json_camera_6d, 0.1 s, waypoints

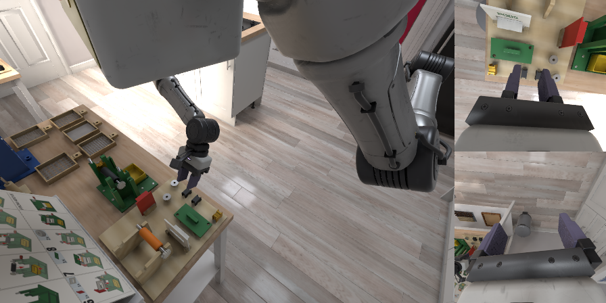R 465 -82 661, -4 64 77, 91 34 -23, 94. L -126 91 705, -32 87 37, -78 -47 42, 34. Base. Camera 721, 3 -69 -72
{"right": {"position": [0.465, -0.082, 0.661], "rotation": [0.411, -0.688, 0.598, 0.911, 0.341, -0.234], "gripper": 0.094}, "left": {"position": [-0.126, 0.091, 0.705], "rotation": [-0.539, 0.155, -0.828, -0.778, -0.467, 0.419], "gripper": 0.034}, "base": [0.000, 0.000, 0.000]}

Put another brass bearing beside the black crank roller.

{"right": {"position": [0.465, -0.082, 0.661], "rotation": [0.411, -0.689, 0.598, 0.911, 0.341, -0.233], "gripper": 0.094}, "left": {"position": [-0.074, 0.109, 0.701], "rotation": [-0.540, 0.159, -0.827, -0.779, -0.465, 0.419], "gripper": 0.034}, "base": [0.000, 0.000, 0.001]}
